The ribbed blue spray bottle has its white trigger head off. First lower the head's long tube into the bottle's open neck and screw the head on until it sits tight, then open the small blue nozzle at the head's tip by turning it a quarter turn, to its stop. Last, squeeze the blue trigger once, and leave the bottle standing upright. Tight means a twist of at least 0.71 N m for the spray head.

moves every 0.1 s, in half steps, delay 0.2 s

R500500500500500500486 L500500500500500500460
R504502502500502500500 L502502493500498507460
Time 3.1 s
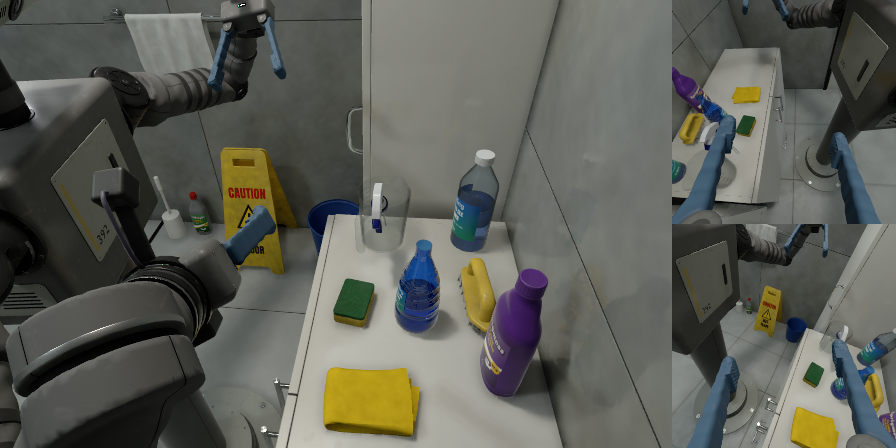C540 R462579336489549586589467530124e431616251 L453575445500561421403520515124e422607526

R511508505501504502500 L507504482502494516460
R518512507500508503500 L516508461504486532500
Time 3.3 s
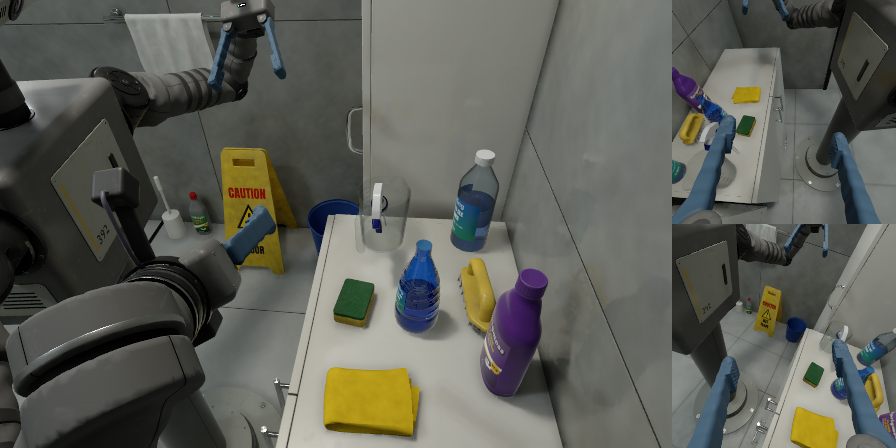C540 R462579336489549586589467530124e431616251 L453576445500561421403519515124e422607526

R523516511500510503500 L525512439505478551500
R529522513501512504500 L532518425509470566460e583498451
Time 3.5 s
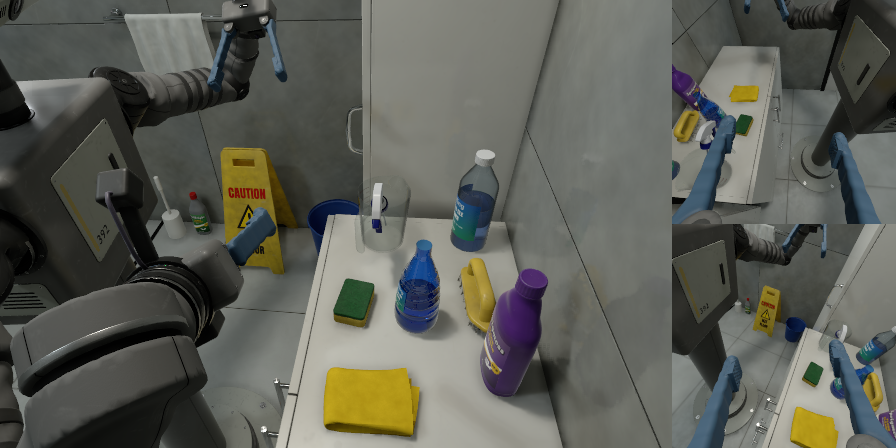C540 R463580336490549587590468528110e431617251 L454576442497562421401511512111e425607525

R539528516502516506500 L537520418514466574465e592498443
R546532518500520507500 L541522418522462573500e593490437
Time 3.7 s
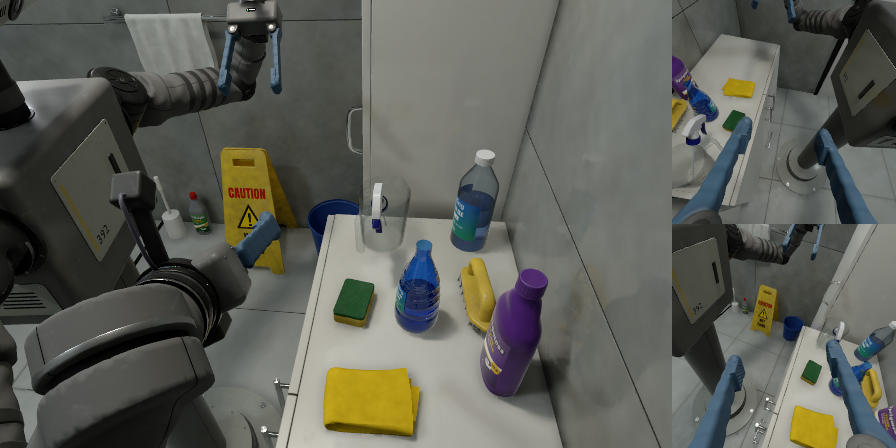C540 R466582337492549587592469525110e431617252 L457578436492563423400491504071e432606521

R550536520500522507500 L544524421528460571500e589480435
R554538523500524507500 L547526426535458568500
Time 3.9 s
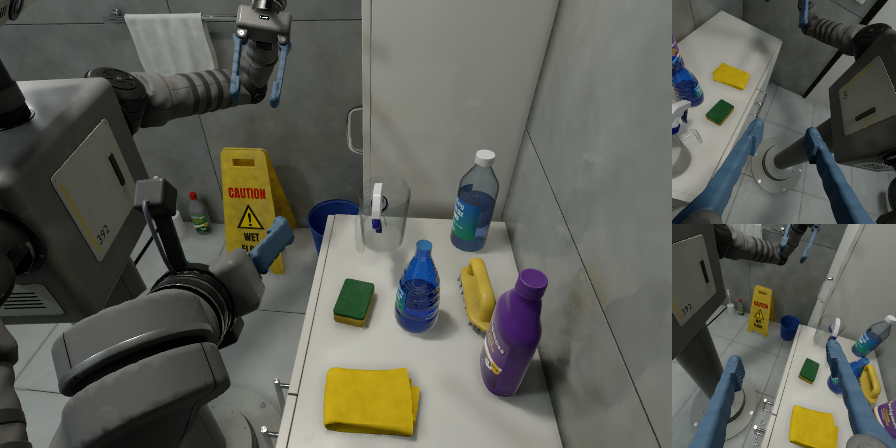C540 R470585339496548587594471520110e431619253 L460580428485565425406468492050e441605515

R555540521502524506500 L549528432540456565500
R555542521502526506500 L550530436547454560500
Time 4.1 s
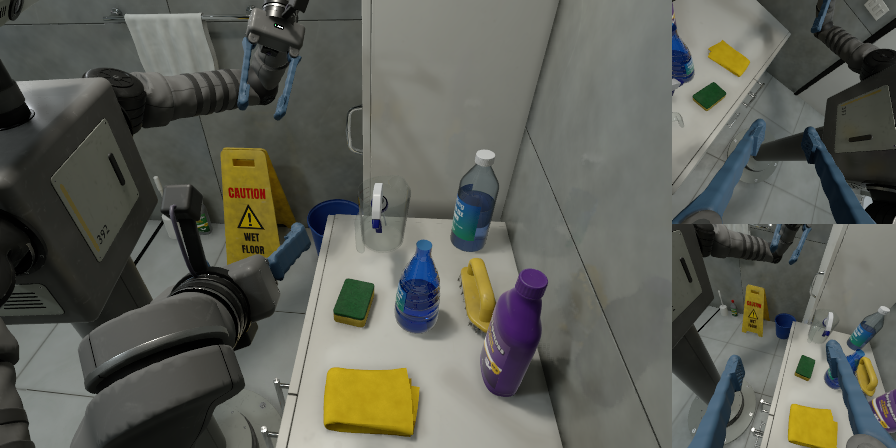C540 R474588341501548587595473514110e431621254 L465582421479568430417450476050e448603509

R555544521502526506500 L550530443551452552500
R554544523503526508500e495536521 L552530449556450546500
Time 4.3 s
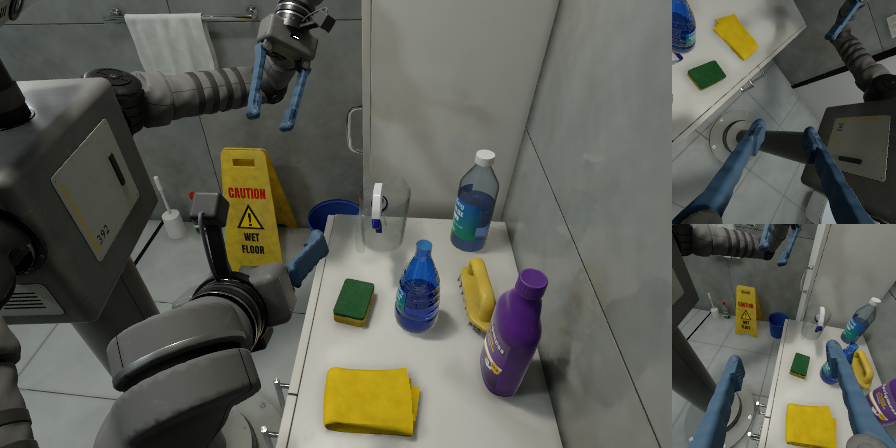C540 R479592343506548587597475506110e430624255 L469585415474573437432440458050e455599503

R553544521505526506500e497538522 L552530457558446539500
R553544521505526506500e495540524 L553530461560444531500
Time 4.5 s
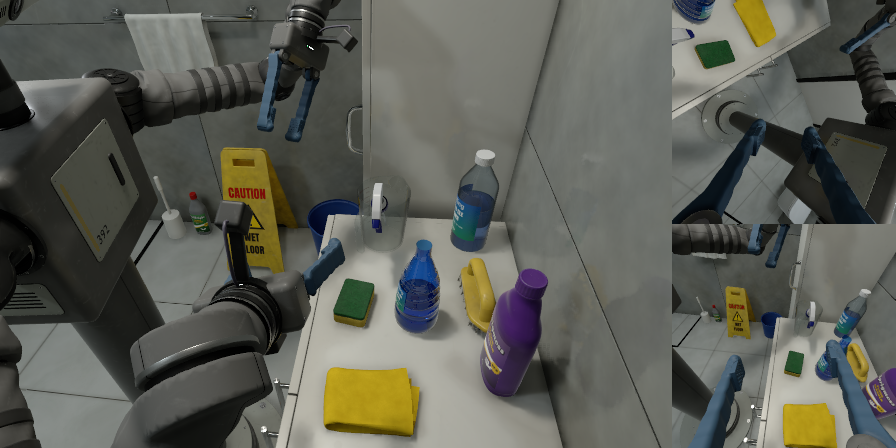C540 R484596345512548587597478499110e430627256 L473587411471579446449439439050e460593497

R551546519504526505500e492538523 L552528467562442524500
R551548519504526505500 L551528472562440517500
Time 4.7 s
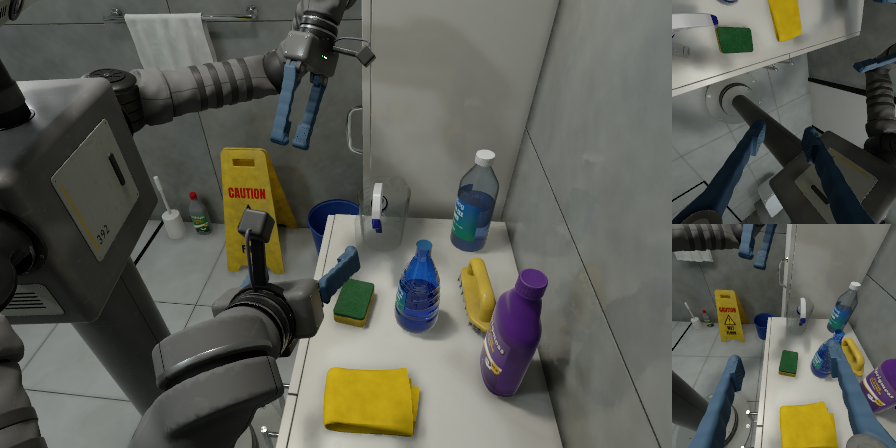C540 R489600347518547587598480491110e430630259 L478590407470585457468448421050e465587491

R550548520506528505500 L551526475562438509500e524414438
R550548520506528505500 L550526480561436502500e516408441
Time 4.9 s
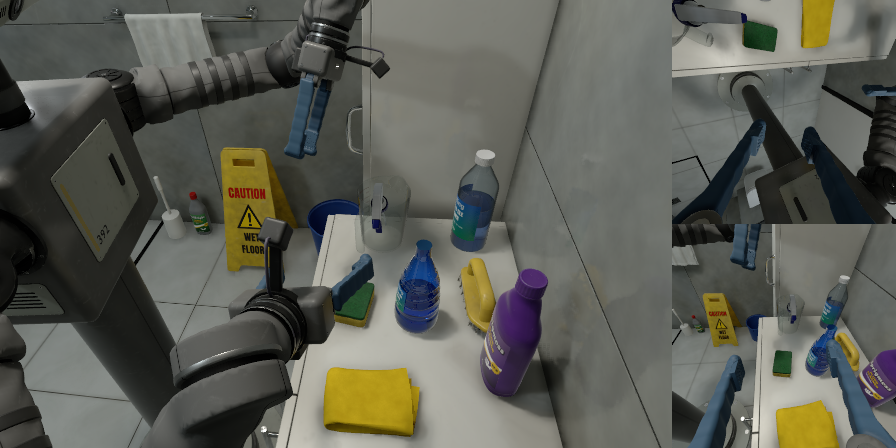C540 R494604349524546585597482483110e429634261 L483593404471590469486464408050e468580485

R548548522506528505500 L549524486561436495500e509404438
R548550522508528504500 L550524490559436486500e505410436
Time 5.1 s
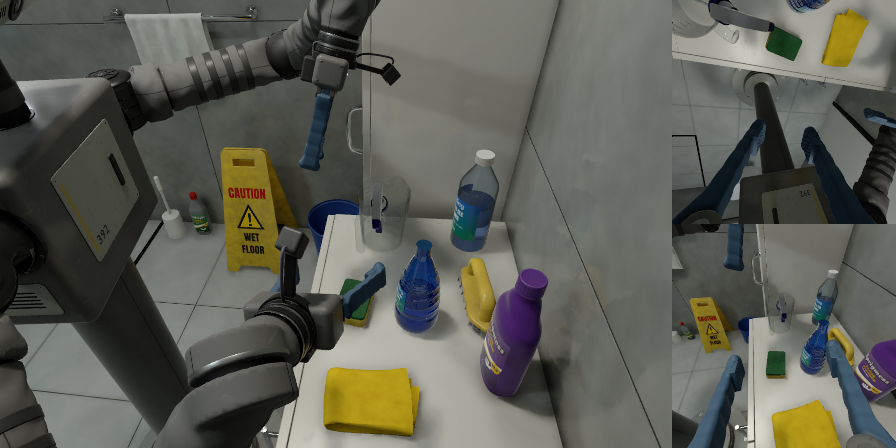C540 R498609351530545584595484474110e428637263 L487595402473595481505482402050e470572480

R547552523510530503500 L547522493557434480500e502420432
R542552524512530503500 L546520496554434475500e499426431
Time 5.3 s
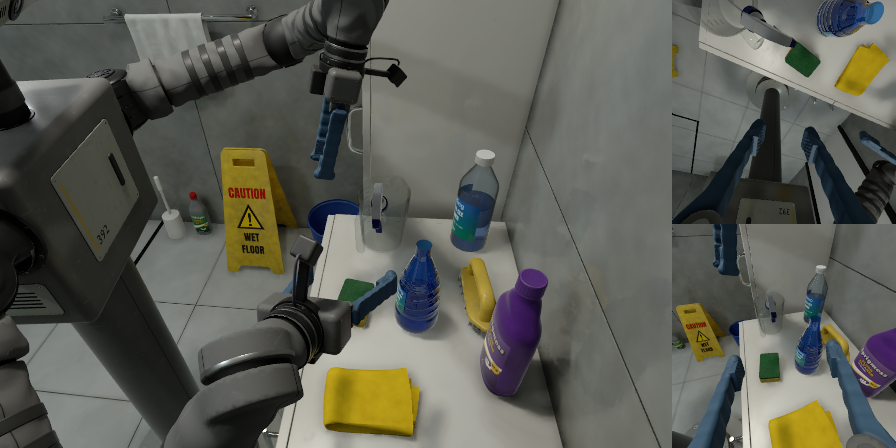C540 R503613352536544582593486466110e427641266 L492597401478597495525500403050e470563474

R541550525514532502500 L544520500552434469500e495430429
R537550527516532501500 L545518504548436464500e493438430
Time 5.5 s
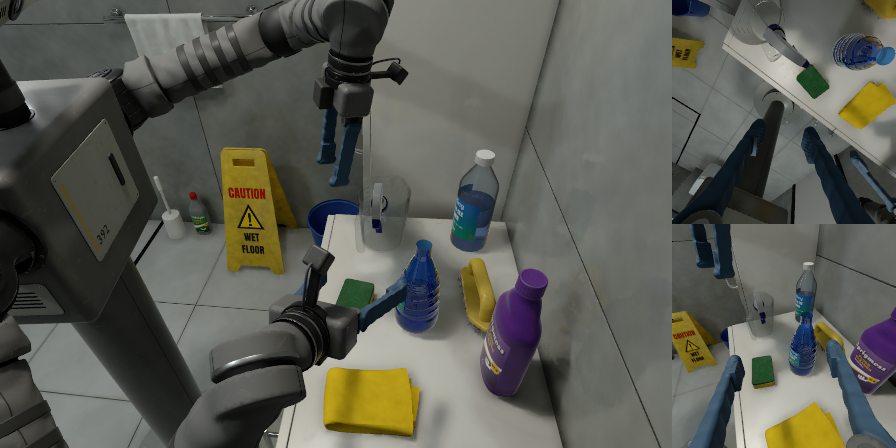C540 R507618355543541580590489457110e425646270 L496599400485598508545515412050e471556467

R534552530517530500500 L544516505546436458500e491446427
R531552532517528500500 L542516509543438454500e490454428
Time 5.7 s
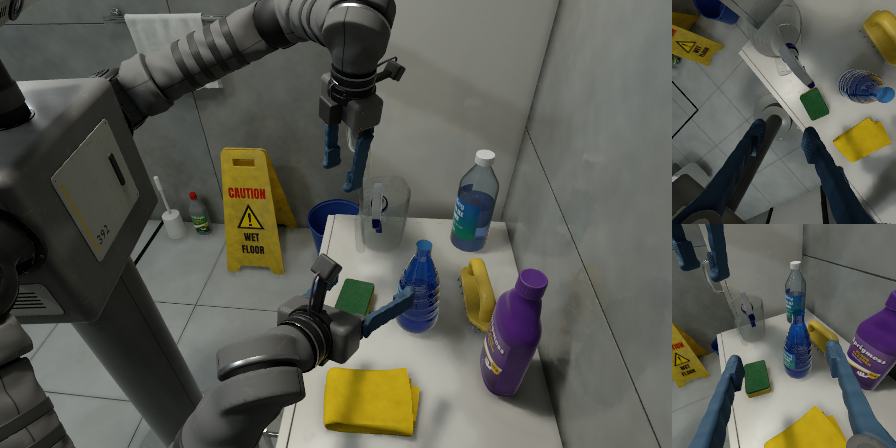C540 R510622357551538578585492448110e422652275 L500601401491597522563522426050e470551461

R528552531516526498500 L540514510540438450500e488458429
R525550531514522499500 L537516513538442447500e490468433
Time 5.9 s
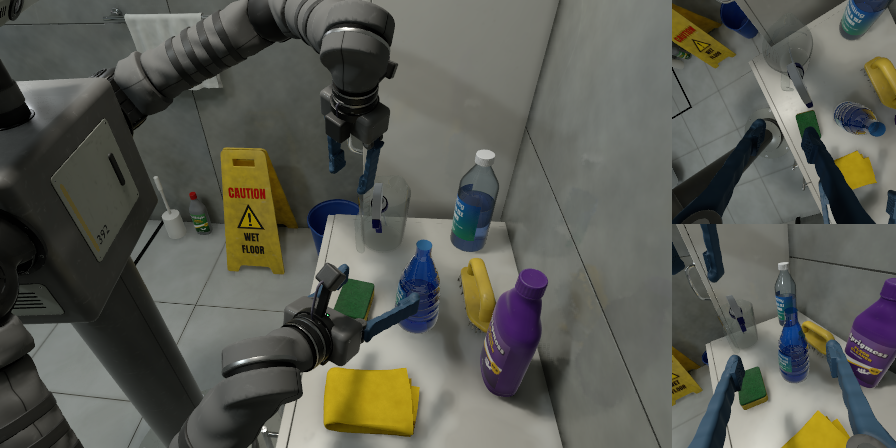C540 R513627360557533575580495441110e418658281 L504603401499594534579522443050e469546454

R524548529512518499500 L535518517535446447500e490476433
R521542525509512498500 L530532520528456454500e498494450
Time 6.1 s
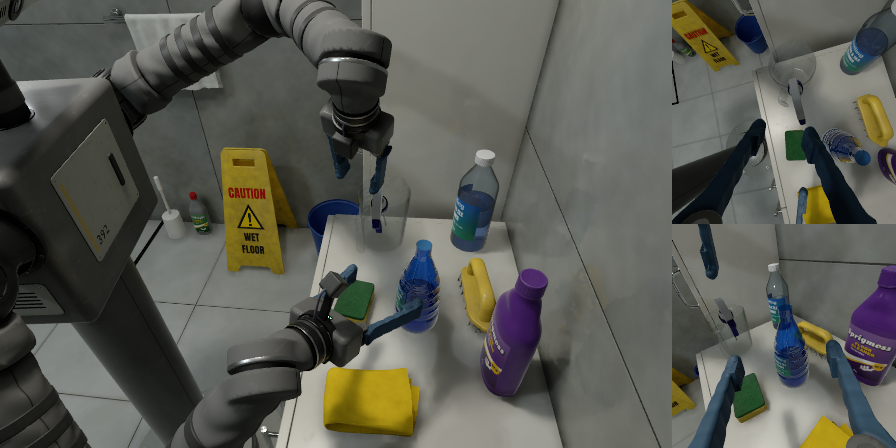C540 R515632363563530572576497435110e414662288 L507604402506589546591514461050e468543448

R515536521506508498500 L525548527520468466500e504508468
R513530515 L517556527512480479500e509518488
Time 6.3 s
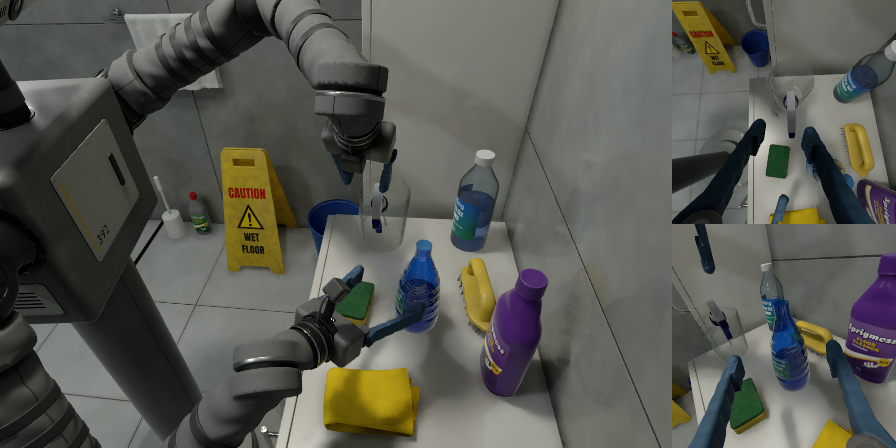C540 R518635365566527570573499432110e411665293 L510606404511582556597502476050e468542443

R511524512 L511552525
R509518508 L505536516
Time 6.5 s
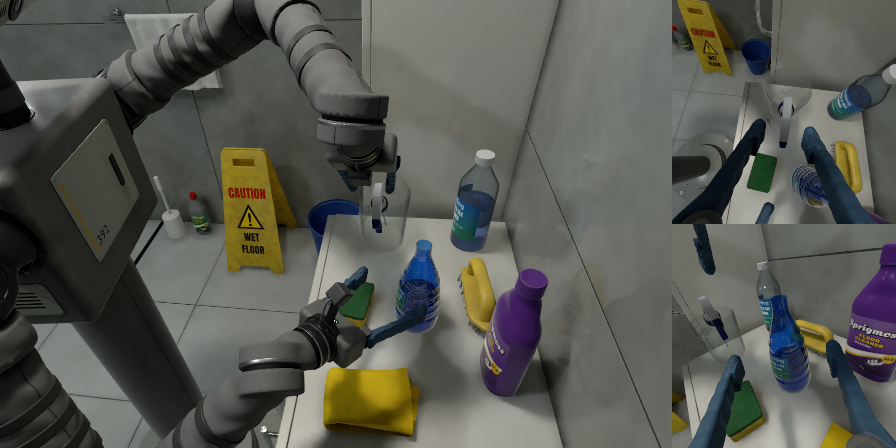C540 R519638367567526570572500431110e410667296 L512611407513579560599496484050e468543441

L502518509
hold
